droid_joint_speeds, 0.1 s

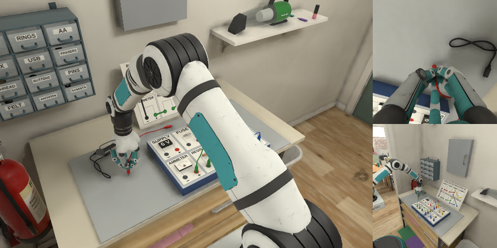R joints -6 53 83 5 48 37, 653 78 61, -8 6 -100, 81 -57 -10, 2, tips 0 -7 147, 9 -2 146, 4 10 148, -5 8 148, -8 -1 146. Torso joints 729. Base. Camera -35 255 811, 66 -41 -63, -52 -85 1

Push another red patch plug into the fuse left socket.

[-0.06, -0.08, 0.16, -0.13, -0.19, 0.14, 1.00, 0.000, -0.055, 0.015, 0.012, -0.011, 0.015, 0.062, 0.009, 0.021, -0.040, 0.032, 0.031, -0.059, -0.020, 0.044, 0.000, 0.000, 0.000, 0.00]
